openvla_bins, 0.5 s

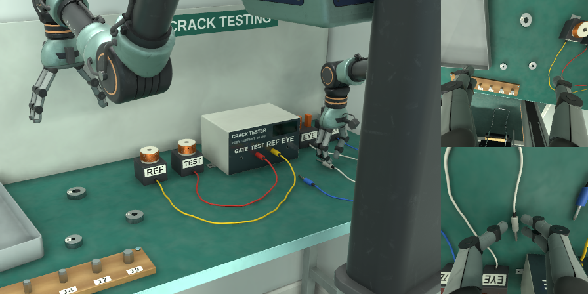R 311 24 1447, 1 92 39, -81 23 -54, 22, tips 0 -20 145, 12 19 147, -12 19 146. L -317 -84 1086, 1 92 38, 79 -24 57, 126, tips 0 75 145, 12 -74 147, -12 -74 147. Base. Camera 616, 0 -92 -38

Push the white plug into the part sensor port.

128 150 137 128 130 129 46 128 128 128 128 128 128 128 128 128 128 128 127 128 128 128 255 128 128 128 128 128 128 128 128 128 128 128 128
